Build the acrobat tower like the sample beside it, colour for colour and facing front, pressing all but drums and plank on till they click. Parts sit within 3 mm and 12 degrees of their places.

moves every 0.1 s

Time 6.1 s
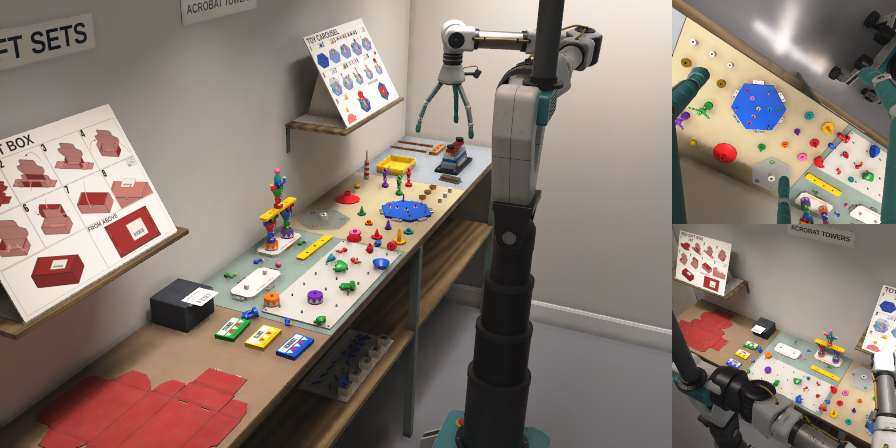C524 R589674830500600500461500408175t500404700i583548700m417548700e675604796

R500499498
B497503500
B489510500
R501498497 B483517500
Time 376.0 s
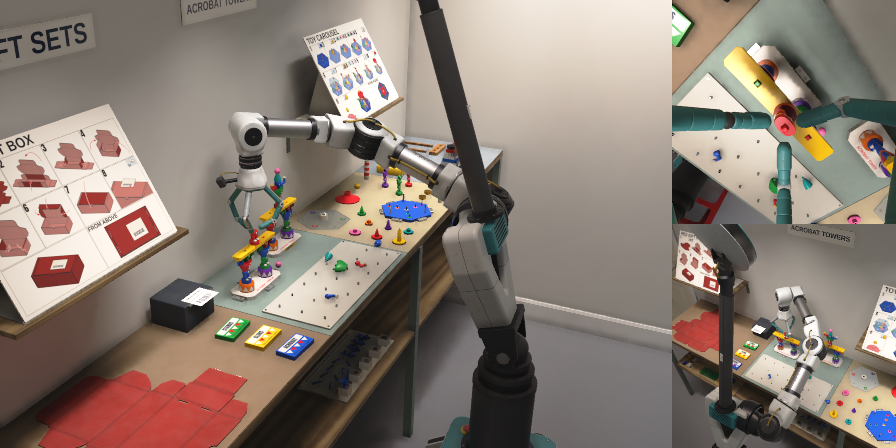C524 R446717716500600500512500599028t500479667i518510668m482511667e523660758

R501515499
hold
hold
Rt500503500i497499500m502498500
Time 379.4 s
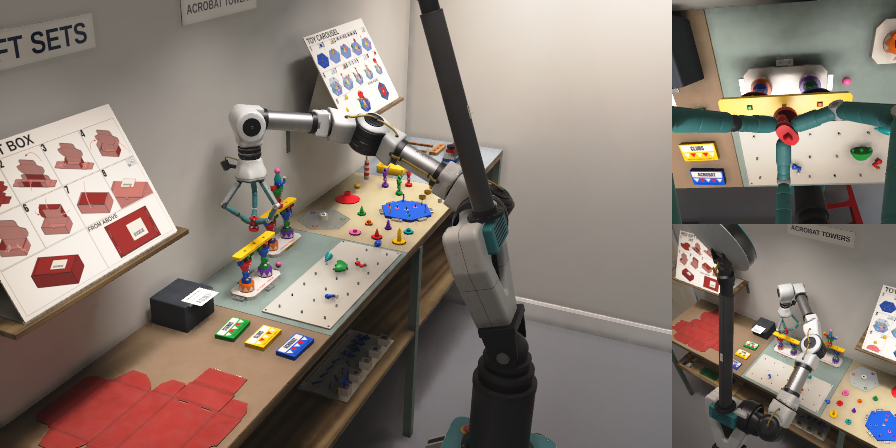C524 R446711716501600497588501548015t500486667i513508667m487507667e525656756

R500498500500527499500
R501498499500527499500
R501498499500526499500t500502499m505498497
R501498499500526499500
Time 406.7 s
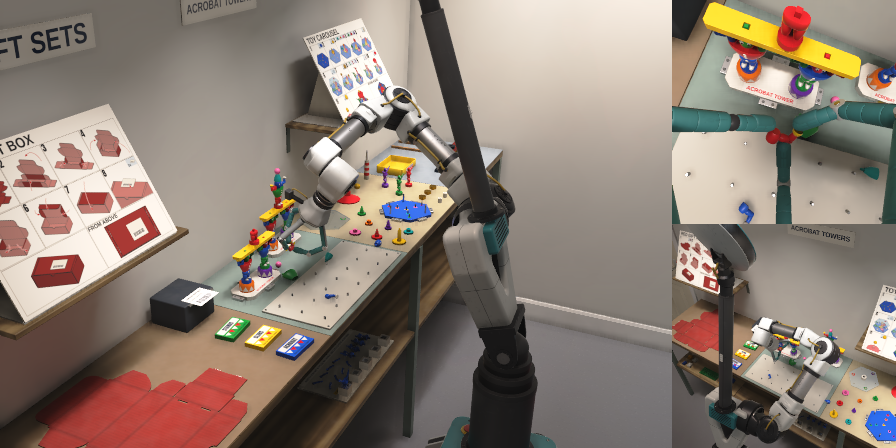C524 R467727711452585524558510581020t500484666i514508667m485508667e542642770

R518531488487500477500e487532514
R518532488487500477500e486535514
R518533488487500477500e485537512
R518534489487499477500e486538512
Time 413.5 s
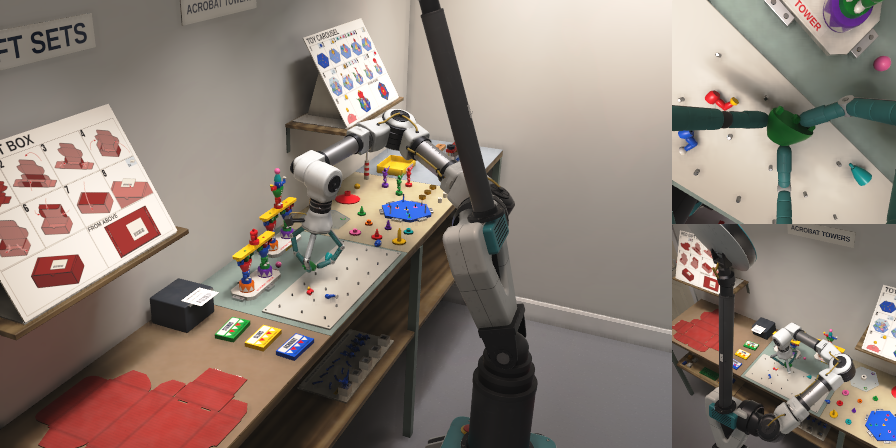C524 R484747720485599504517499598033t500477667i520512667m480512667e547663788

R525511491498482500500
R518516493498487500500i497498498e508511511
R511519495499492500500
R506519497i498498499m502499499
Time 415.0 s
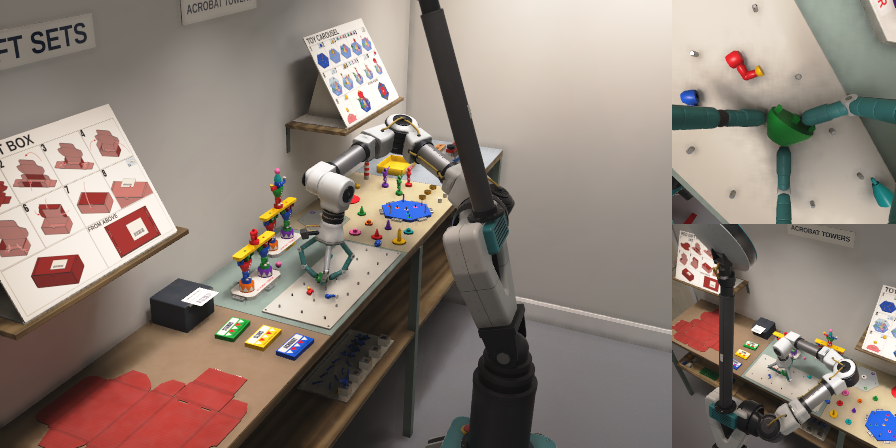C524 R491755718485599499499501600040t500474668i523513668m477513667e549667792

R502489499
R503484499
R503481499t500498500i502501500m499501500
R504479500500498501500
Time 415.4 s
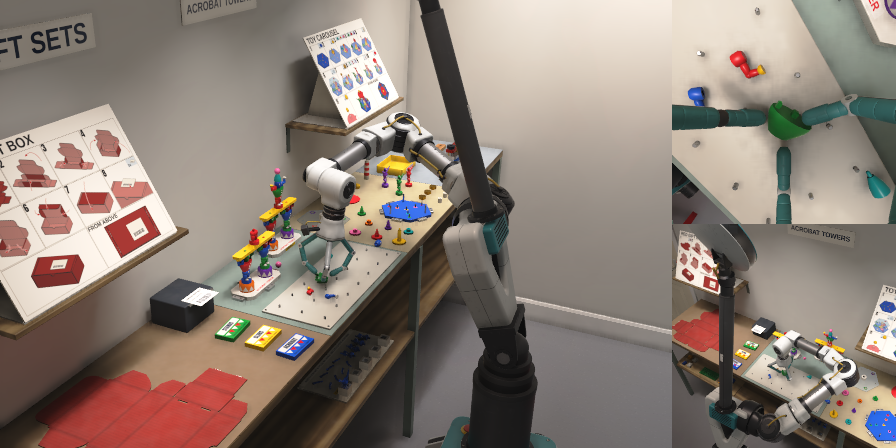C524 R491752718485599499499501600041t500473668i523513668m477513667e550666792

R504478500500496501500m499501500
R504479501500492501500
R503481501499488502500
R503485501499484503500
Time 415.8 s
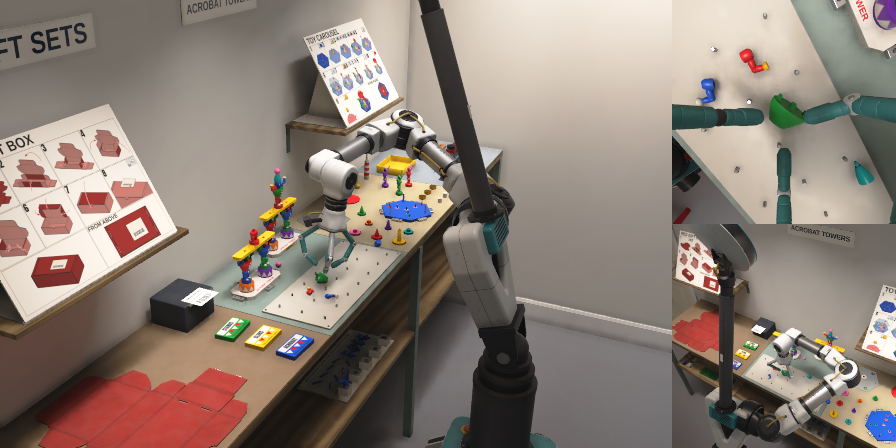C524 R492745718484599497493502600043t500472668i525514668m476514667e553664793

R503490502499481503500e515505512
R502495502499479504500
R501499501499478504500
R500504500499480504500
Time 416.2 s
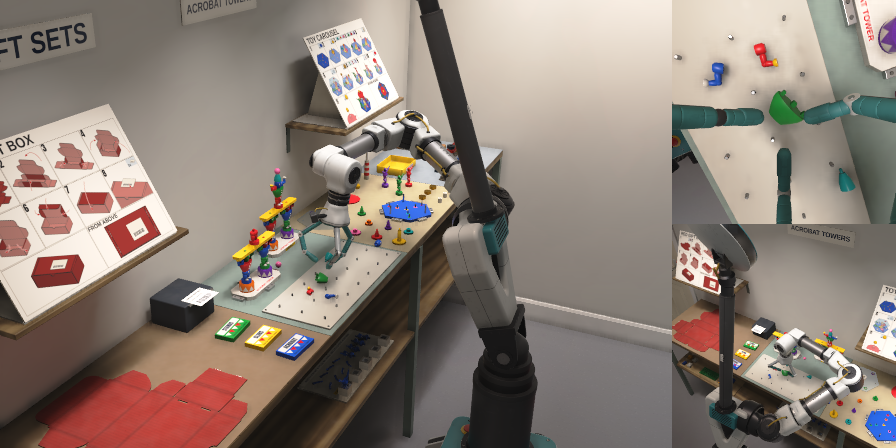C524 R492743718481598492472502596043t500472668i525514668m476514667e557666796

R499508500499482504500
R498513499499487503500
R497515498499491502500
R498512497
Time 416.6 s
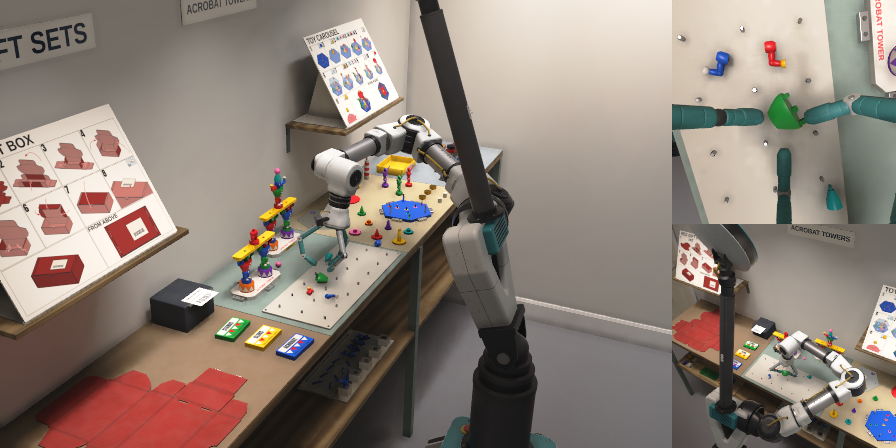C524 R492747718479597488457502590043t500472668i525514668m476514667e558670799

hold
hold
hold
hold
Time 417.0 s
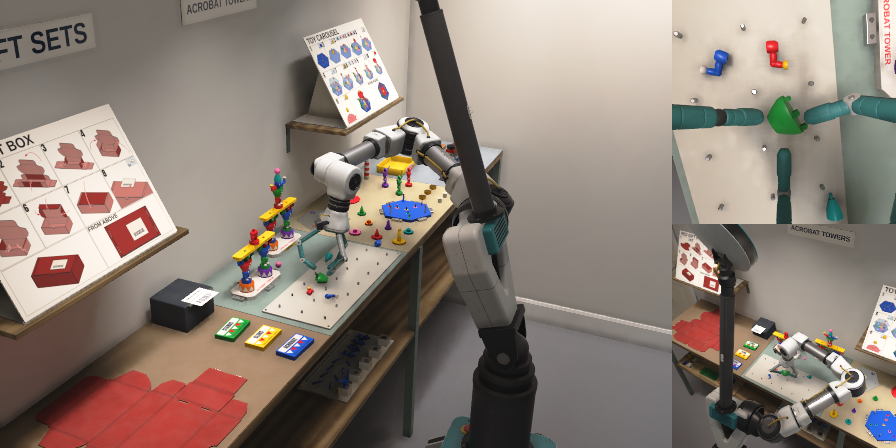C524 R491749718479597487455502589043t500472668i525514668m476514667e558671799

R499508498501500500500
R497515497
R496521496
R496521497e493508497
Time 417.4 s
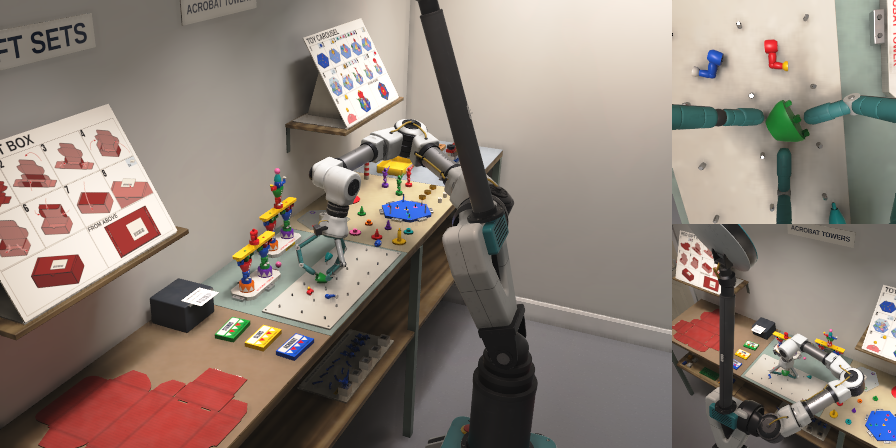C524 R490753717479597488455502589043t500472668i525514668m476514667e556673798

R497514498e497504499
R499507498e499503500
hold
Rt500503500i497499500m502499501
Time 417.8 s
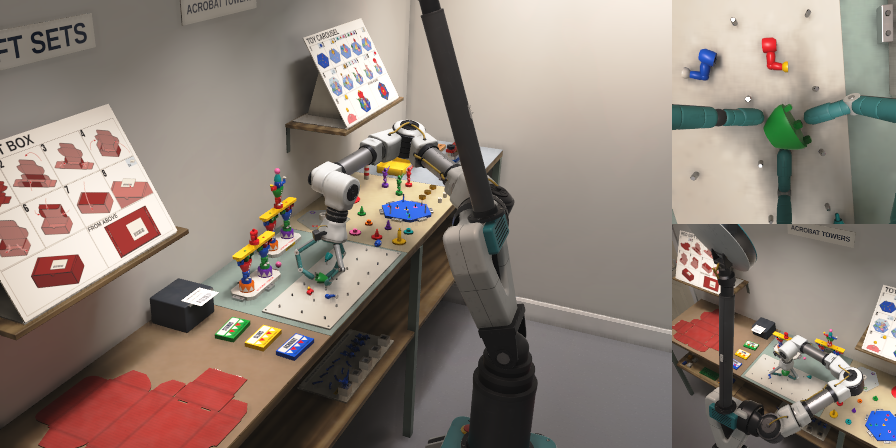C524 R490756717479597488455501589043t500472668i524514668m476514666e555673798

Rt500505500i495498500m503498501
Rt500505500i496497500m503498501
Rt500505500i496497500m503498501
Rt500501499i498499499m501499501
Rt500504497i495497497m503498499
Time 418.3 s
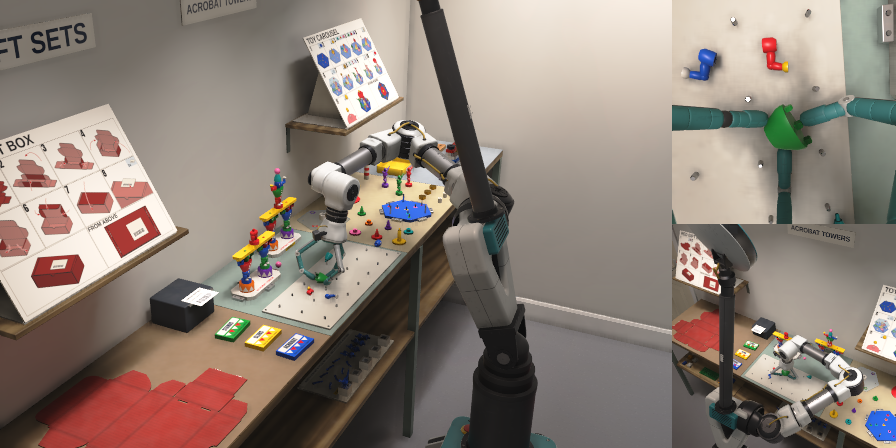C524 R490756717479597488455501589035t500476668i521512668m479513667e555673798

hold
hold
R500496499t500503499m503498499
R500491499
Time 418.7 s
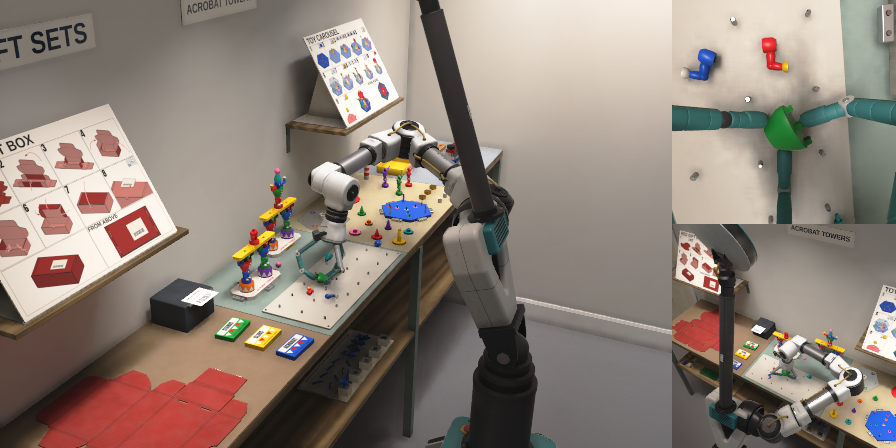C524 R490756717480597488455501589034t500477667i520512667m479512666e555673798

R498484498501501502500m504497499
R496478498503502505500
R491473497505504509500
R486470496507505513500t500502499i497498499m502499499
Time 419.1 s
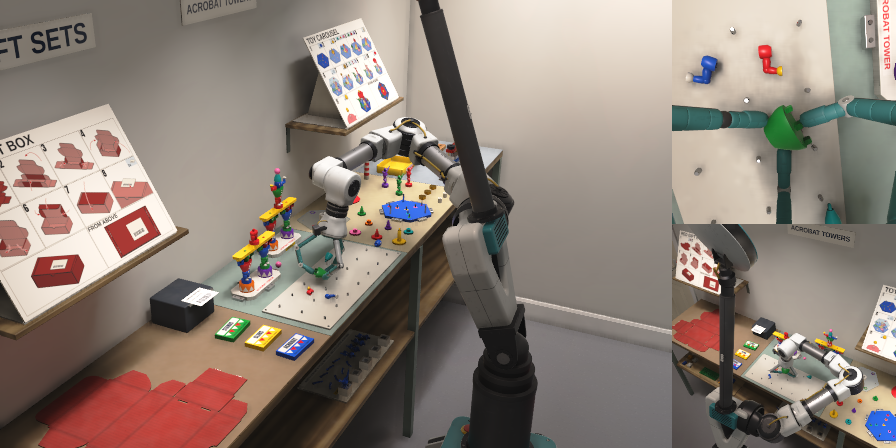C524 R488751717476597491457498590034t500477667i520512667m479512667e555670797

R482467495509507517500
R479467495510508519500
R477467495510508521500e494468482
R476468495510508522500
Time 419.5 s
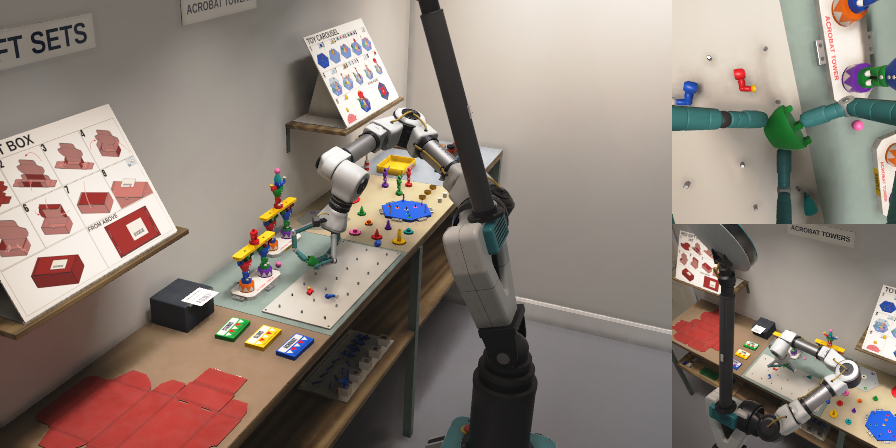C524 R481741717458591502466482592035t500477667i520512667m479512667e553662792

R476470495510508523500
R476471495510508524500
R475473495509508524500
R475473495509507524500
